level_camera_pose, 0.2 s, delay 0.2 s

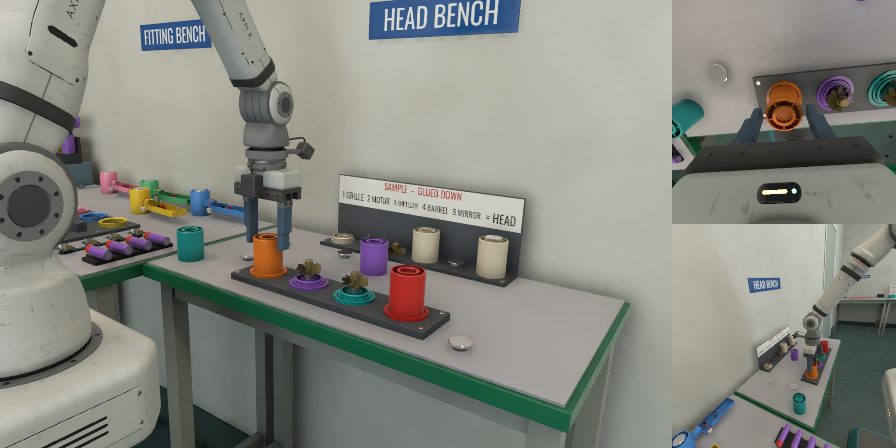R -111 242 859, 0 100 -1, 79 0 -61, 62. Camera 315, 0 24 97, 100 -2 0
R472561465500600499579500439062

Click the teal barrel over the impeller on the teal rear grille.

R469554467499600499579500439062
